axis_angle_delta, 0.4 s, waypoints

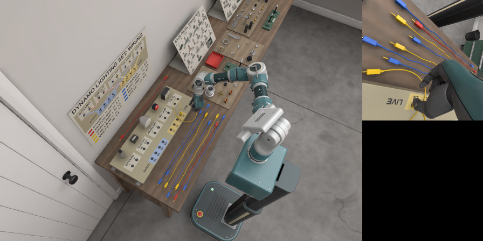R 478 -332 70, 49 19 -85, -83 39 -39, 13, tips 15 27 124, 15 66 126, 6 43 74, -10 40 66, -21 39 59. Base. Camera 161 444 1482, 21 -41 -89, -87 -49 2

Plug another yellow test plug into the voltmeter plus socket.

position: -2.4 -3.2 -1.0; rotation: -0.76 0.19 0.62 30.2; gripper: 1.2; thumb: 0.0 -0.1 0.0; index: 0.0 0.0 0.0; middle: 0.0 0.0 0.0; ring: 0.0 0.0 0.0; little: 0.0 0.0 0.0
